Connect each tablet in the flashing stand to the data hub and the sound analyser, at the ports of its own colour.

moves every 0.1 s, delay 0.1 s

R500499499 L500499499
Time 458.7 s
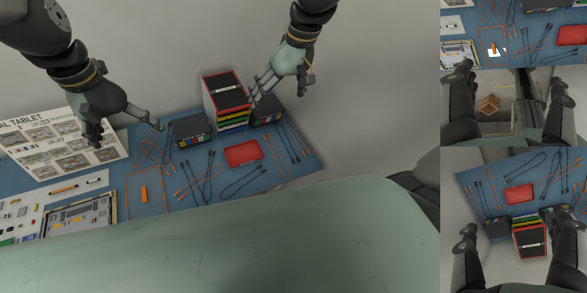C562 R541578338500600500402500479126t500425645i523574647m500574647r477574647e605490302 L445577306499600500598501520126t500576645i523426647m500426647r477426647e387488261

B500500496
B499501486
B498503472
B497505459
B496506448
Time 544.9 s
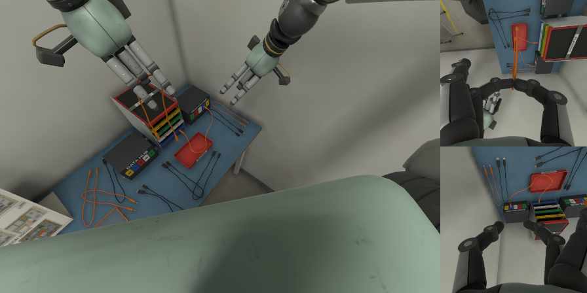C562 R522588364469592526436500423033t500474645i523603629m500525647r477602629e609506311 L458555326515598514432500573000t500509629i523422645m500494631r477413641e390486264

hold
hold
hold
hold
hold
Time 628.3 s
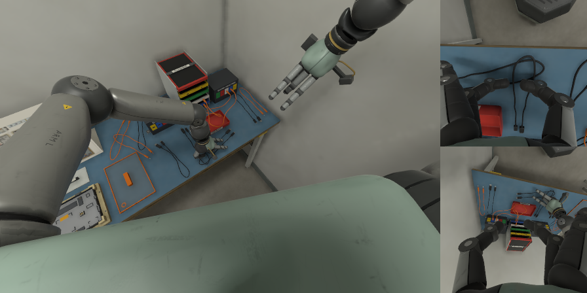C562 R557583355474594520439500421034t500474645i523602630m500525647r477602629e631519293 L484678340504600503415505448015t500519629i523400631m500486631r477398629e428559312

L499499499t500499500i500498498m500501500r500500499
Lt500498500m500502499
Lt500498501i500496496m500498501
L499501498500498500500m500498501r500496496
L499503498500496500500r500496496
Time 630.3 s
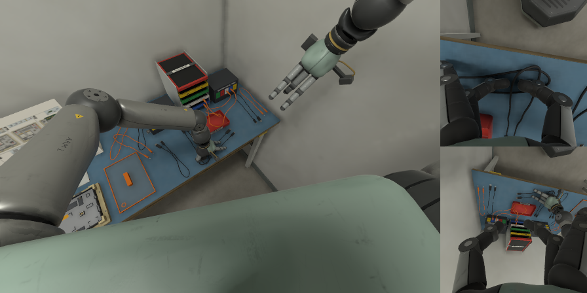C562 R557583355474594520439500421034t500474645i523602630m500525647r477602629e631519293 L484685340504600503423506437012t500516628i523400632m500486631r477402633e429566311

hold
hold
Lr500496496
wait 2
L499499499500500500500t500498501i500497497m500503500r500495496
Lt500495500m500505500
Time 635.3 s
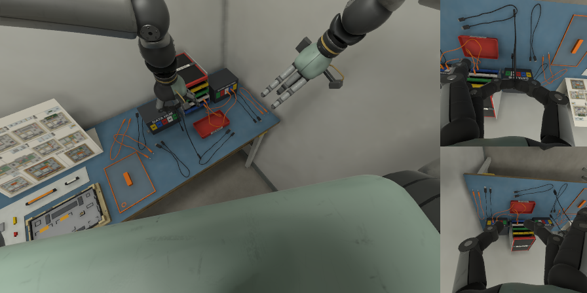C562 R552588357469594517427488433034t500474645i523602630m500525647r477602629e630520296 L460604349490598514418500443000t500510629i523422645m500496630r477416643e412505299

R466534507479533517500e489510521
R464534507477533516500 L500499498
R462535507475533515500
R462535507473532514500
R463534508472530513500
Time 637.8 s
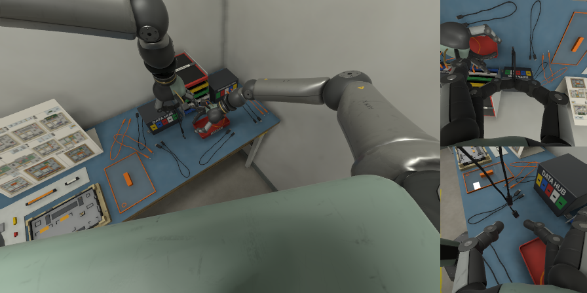C562 R472649363420557480476500597034t500473645i523602630m500525647r477602629e582569332 L460604349489598515418500443000t500510629i523422645m500496630r477416643e412505298

hold
hold
hold
hold
R500500499
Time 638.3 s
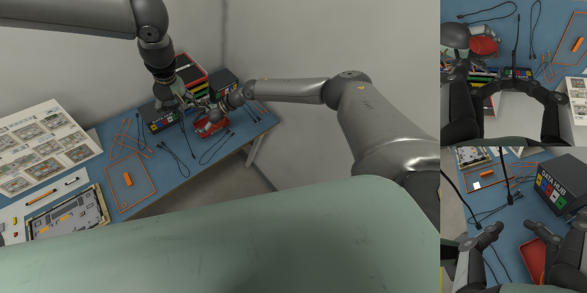C562 R472649363420557480476500597034t500473645i523602630m500525647r477602629e582569332 L460604349489598515418500443000t500510629i523422645m500496630r477416643e412505298

hold
hold
hold
hold
hold
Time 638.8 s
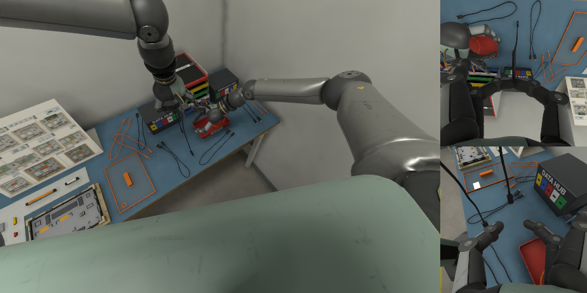C562 R472649363420557480476500597034t500473645i523602630m500525647r477602629e582569332 L460604349489598515418500443000t500510629i523422645m500496630r477416643e412505298

hold
hold
hold
hold
hold
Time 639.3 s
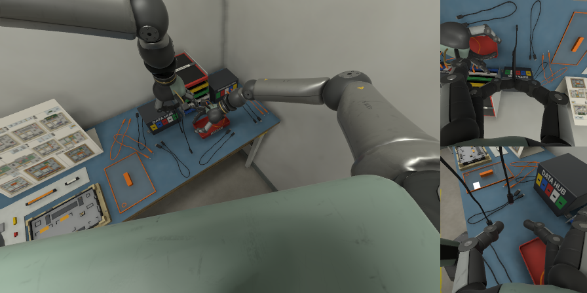C562 R472649363420557480476500597034t500473645i523602630m500525647r477602629e582569332 L460604349489598515418500443000t500510629i523422645m500496630r477416643e412505298

hold
hold
hold
hold
hold
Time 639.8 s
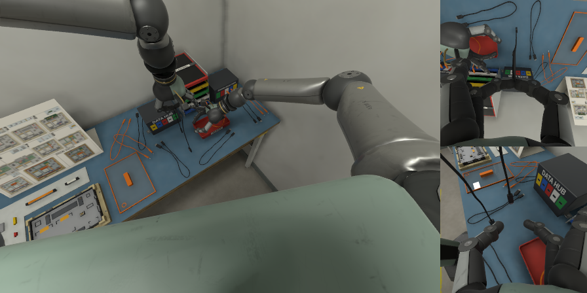C562 R472649363420557480476500597034t500473645i523602630m500525647r477602629e582569332 L460604349489598515418500443000t500510629i523422645m500496630r477416643e412505298

hold
hold
hold
hold
hold
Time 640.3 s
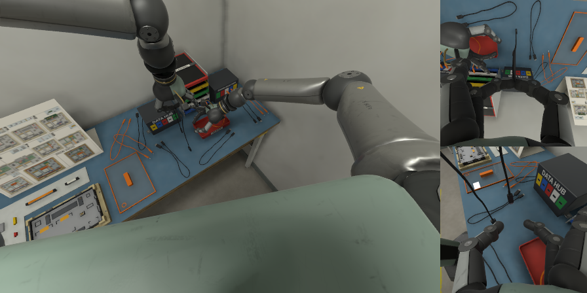C562 R472649363420557480476500597034t500473645i523602630m500525647r477602629e582569332 L460604349489598515418500443000t500510629i523422645m500496630r477416643e412505298

hold
hold
hold
hold
hold
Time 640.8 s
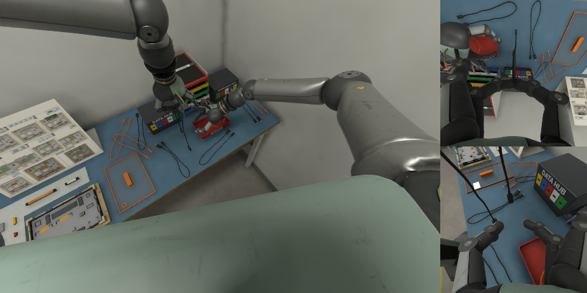C562 R472649363420557480476500597034t500473645i523602630m500525647r477602629e582569332 L460604349489598515418500443000t500510629i523422645m500496630r477416643e412505298

hold
hold
R496498500500496500500
R491497501500491500500
R483497499500488500500
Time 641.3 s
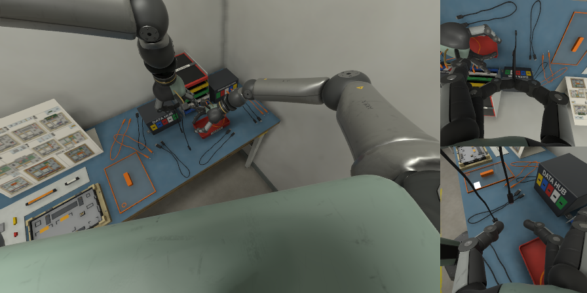C562 R472649363421557478474500597034t500473645i523602630m500525647r477602629e580569332 L460604349489598515418500443000t500510629i523422645m500496630r477416643e412505298

R476497496500487499500
R474497493501491499500
R475497490501495500500
R482499490
R488499492
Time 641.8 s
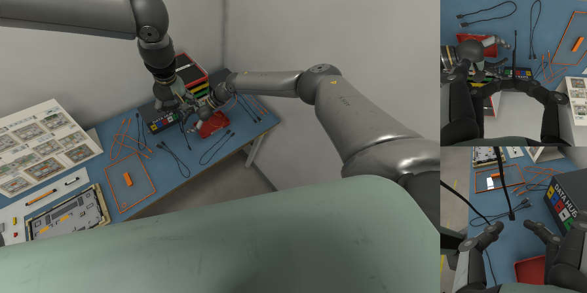C562 R461648360426557465457500590034t500473645i523602630m500525647r477602629e564567335 L460604349489598515418500443000t500510629i523422645m500496630r477416643e413505298

R494499496
hold
hold
hold
R499500496t500502500m500497500
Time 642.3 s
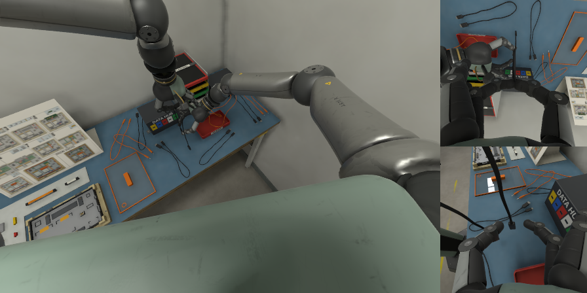C562 R457648359426557464457500590034t500473645i523602630m500525647r477602629e561568335 L460604349489598515418500443000t500510629i523422645m500496630r477416643e412505298

R498501495t500505499m500493498
Rt500518494i500498501m500473489r500498502
R500499498t500503500i500501499m500497500r500500499
Rt500503501m500500502
Rt500503499i500503497m500497500r500501499
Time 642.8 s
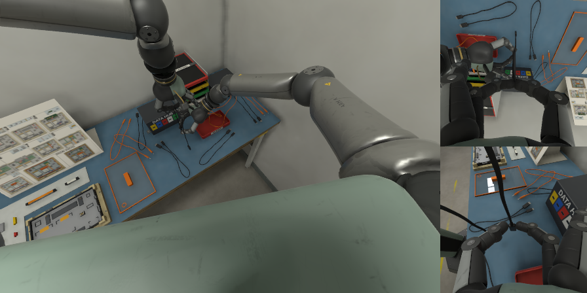C562 R456648358426557465457500590010t500483643i523599632m500510642r477601630e562568335 L460604349489598515418500443000t500510629i523422645m500496630r477416643e412505298

Rt500521491i500499500m500469484r500499500
Rt500535479i500496503m500453463r500497502
Rt500503500i500503497m500497500r500503497
Rt500517493i500504497m500477488r500503497
Rt500530482i500502498m500460469r500502498
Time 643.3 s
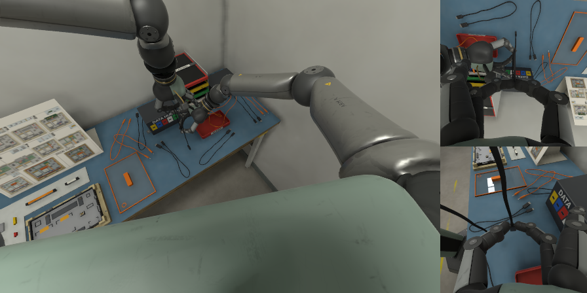C562 R456648358426557465457500590006t500485643i523594636m500509643r477595636e562568335 L460604349489598515418500443000t500510629i523422645m500496630r477416643e412505298

Rt500535477i500497502m500454459r500498502
Rt500535477i500494504m500453459r500497503
Ri500493505r500497502
Ri500493504r500497502
Ri500493504r500498501
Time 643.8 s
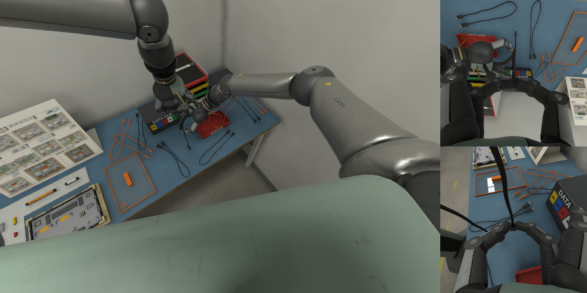C562 R456648358426557465457500590005t500487643i523592637m500509644r477592638e562568335 L460604349489598515418500443000t500510629i523422645m500496630r477416643e412505298

Ri500493504 L499500498
R500496499501500498500i500493504r500501499 L495502495501503500500
R500493499502500495500i500493504 L488504491502508500500
R499490498503500493500 L480507486503512500500
R499488498504500491500 L475509482503515500500
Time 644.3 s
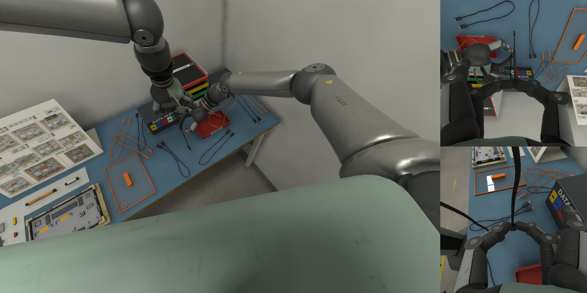C562 R456647358428560465457500590005t500487643i523582643m500509644r477585643e561566335 L457606347490598517415500448000t500510629i523422645m500496630r477416643e408505296

R499486498505500490500e491475505 L472511480504517500500e467504480
R499485499506500489500 L471512480504517500500
R500485499506500489500 L471512479504518501500
R500485499505500489500 L471512480505518502500r500493495
R499486499504500490500 L474511481505516502500t500500499i500493497m500501498e463521474
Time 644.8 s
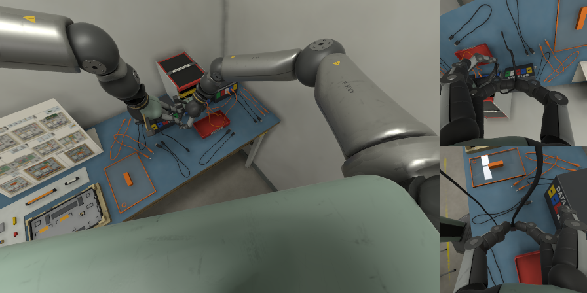C562 R456640358441576472457500590005t500487643i523579645m500509644r477584643e558553338 L443612337496596526403502477000t500510629i523422645m500496630r477416643e390508285

R500487499504500491500 L477510483504514502500t500511501i500483490m500487500r500486491e466524475
R500491498503500493500 L482508487503510502500t500519501i500482489m500478500r500481486e476520480
R501494499502500495500 L488505491503507502500t500520502i500486490m500477500r500484487e483516485
L496501496501504501500t500514501i500488491m500485500r500490492
L500499498t500507500r500496496
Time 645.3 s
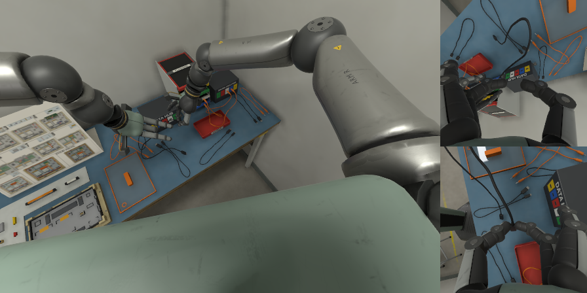C562 R456635358453585477457500590005t500487643i523579645m500509644r477584643e553544338 L432617330500594534400500501027t500523630i523406636m500478631r477402633e374518272

L496497498m500499500r500496496e495506495
L488494497
L479492494t500500499
R500498498 L473490492
L472490491
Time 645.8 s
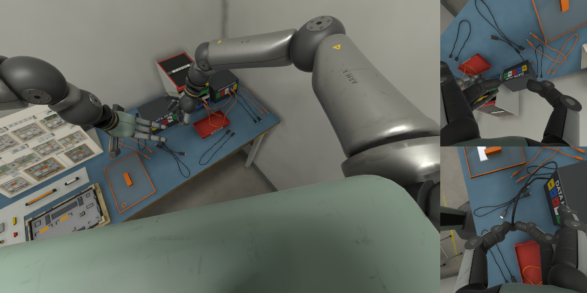C562 R456635358453585477457500590005t500487643i523579645m500509644r477584643e552544338 L426615328501594533400500502040t500530629i523398629m500472631r477401632e369521264

L475490493
L482492495
L489495497
L495497498
hold
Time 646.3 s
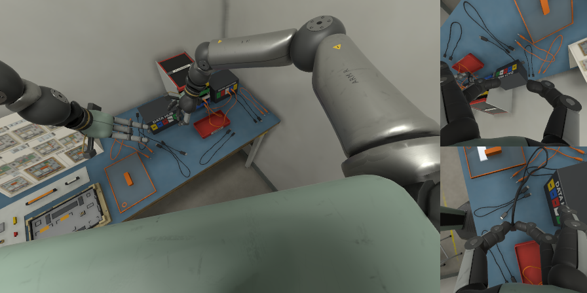C562 R456635358453586477457500590005t500487643i523579645m500509644r477584643e552544339 L414611326501594533400500502040t500530628i523398629m500472631r477401632e363525251

hold
hold
hold
L502499499
R502499498 L503499500
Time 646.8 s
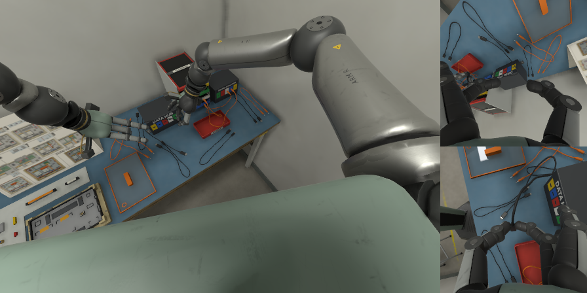C562 R456635358453585477457500590005t500487643i523579645m500509644r477584643e552544338 L413611325501594533400500502040t500530628i523398629m500472631r477401632e363525251

hold
hold
hold
hold
hold
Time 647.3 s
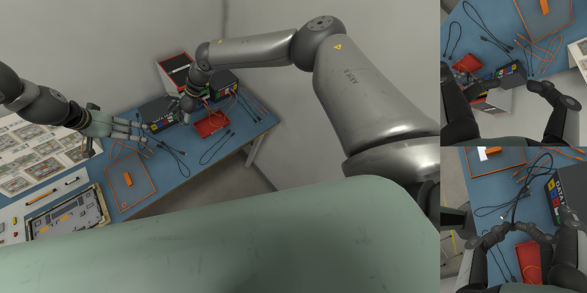C562 R456635358453585477457500590005t500487643i523579645m500509644r477584643e553544338 L414611326501594533400500502040t500530628i523398629m500472631r477401632e363524251

Lt500502503m500498502
Lt500510510m500488510
Lt500525517m500472516
Rt500533478i500499500m500453458 Lt500539514m500465514
Lt500537507m500470507
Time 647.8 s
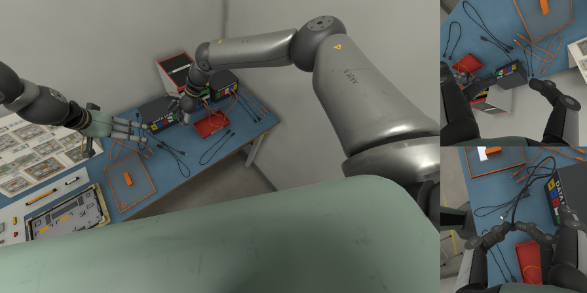C562 R456635358453585477457500590005t500487643i523579645m500509644r477584643e553544338 L414611326501594533400500502060t500538638i523398629m500460640r477401632e363524251

Lt500524501m500479500
Lt500512498m500489499
Lt500504499
hold
R502496499502497501500 L502499499500499499500t500497500m500505500r500496497
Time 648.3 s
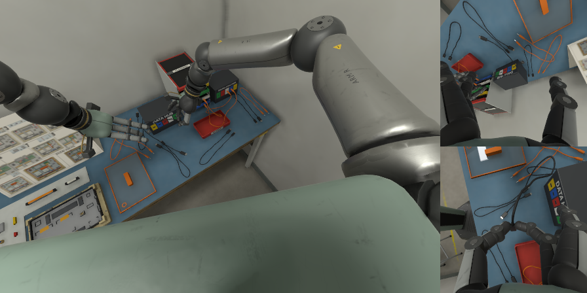C562 R456635358453585477457500590005t500487643i523578645m500509644r477584643e553544338 L414611326501594533400500502126t500575645i523398629m500426646r477401632e363524251

R503492499506492502500 L503501500500496496500t500493500m500509500
R504486498510486504500 L503503502499493493500t500490500m500511500
R505481497513480506500 L503505504498491490500t500489500m500511500
R507476497518474508500 L505507505496489487500t500490500m500511500
R508471497522469509500e513470497 L505508506495486485500t500492500m500511500e499506500
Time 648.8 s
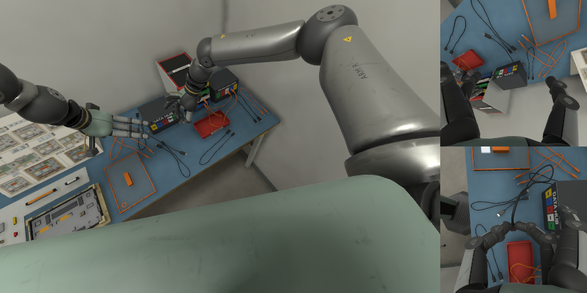C562 R457630358452586480440485579005t500487643i523578645m500509644r477584643e556539338 L415613327507594532401510492111t500566645i523398629m500437647r477398630e362527250

R508467496524466509500e511466495 L506509507494484484500t500494500m500511500
R508466495525464508500e511466493 L506510507493484484500t500494500m500511500
R507467495526464508500e509468492 L506511507491484483500t500493500m500512500
R505468495525465507500 L506511508488483482500t500492499m500512500
R502467493527464506500 L507513509486481481500t500492499m500512500
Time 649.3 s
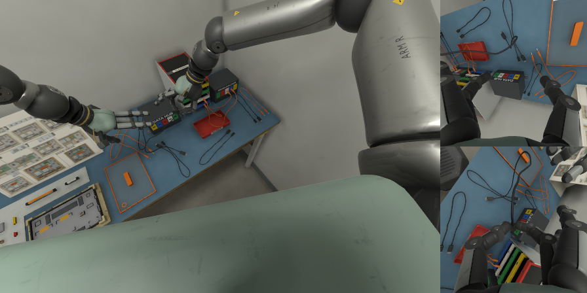C562 R461613356448585487415450514005t500487643i523578645m500509644r477584643e563521335 L417618331527593525415535462084t500556646i523398629m500454647r477397629e362531251

R500469491527465506500 L507514509485481481500t500491500m500512500
R498468490527464506500e502471487 L508515510483480480500t500491500m500512500
R496469488526465505500e498471486 L508516511481479479500t500491500m500511500
R493469486527466504500 L508517511478478478500t500491500m500505500
R490470486527467504500 L508517511476479479500t500491500m500504500
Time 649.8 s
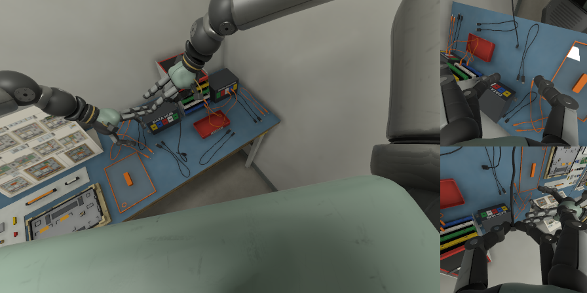C562 R460596352444583494439454435005t500487643i523578645m500509644r477584643e566504328 L422627337555583512453543423056t500545645i523398629m500471647r477397629e363538258

R490474486524470503500 L509517511476482481500t500490500
R492477488521474502500 L508515510477485484500t500488500
R494480490518479502500 L508512508480488487500t500499499m500503499
R496482492514484502500e499492494 L508511505485492491500t500497499i500501501m500508498r500502502
R498484493510489501500e501497498 L508510502489495494500t500498500i500500499m500500499r500500499
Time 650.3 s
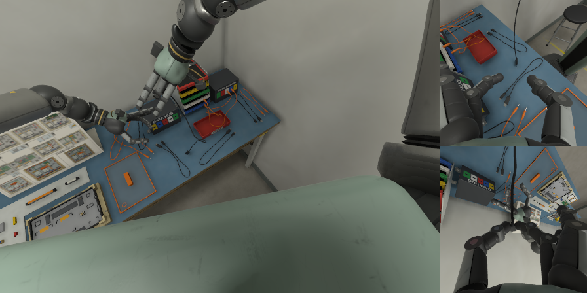C562 R454582346441581499486489402005t500487643i523578645m500509644r477584643e565492321 L426635343578563502492512401040t500532645i523398629m500475647r477397629e369550270

R500487496506493500500 L508507501494497497500t500495500m500498500
R500489498 L509507500497498498500i500499499m500496501
R500489498501499500500 L509508500t500498500r500498498
R501489499 L509508499t500498499i500498498m500505499r500497498
R502489499 L509507499t500499500i500497497m500500501r500496497
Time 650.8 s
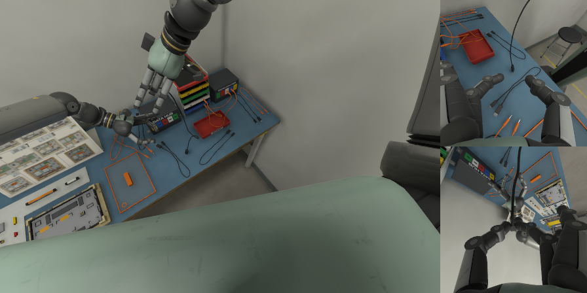C562 R453576344441580501498500400005t500487643i523578645m500509644r477584643e565490319 L430640344582557499498500400036t500529645i523400632m500475646r477401632e372556274

R502490499 L509507498t500499500i500498498m500501500
R501489499 L510507498t500495500i500498498m500505499r500500499
R501489499 L510508499t500498500i500496496m500498500r500499499
R501489498 L509508499r500497498
R502490499 L509508499i500497498
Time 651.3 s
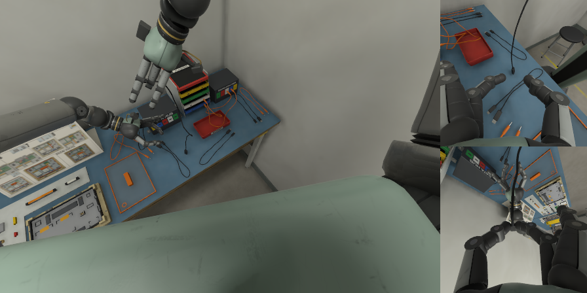C562 R453570344440580501498500400005t500487643i523578645m500509644r477584643e566488317 L434645344582557499498500400029t500526644i523401633m500479646r477401632e373560276

R502489499 L510507499r500498498
R502489499 L510508499i500496496r500499499e505503506
R501489499 L509508499i500498498
R501489499 L509507498
R501489499e499496496 L509507498
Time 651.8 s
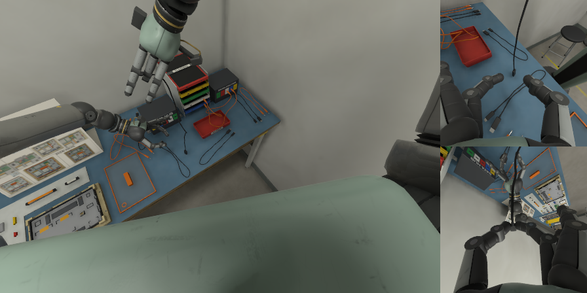C562 R453565344440580501498500400005t500487643i523578645m500509644r477584643e567486316 L439650344582557499498500400033t500526644i523398630m500475646r477397629e375562277

R502490498e499496496 L510507499
R502490498e500497498 L509508499
R501489499e500498499 L509508499
R501489499e499498498 L510508499
R502487499e500497497 L508506499
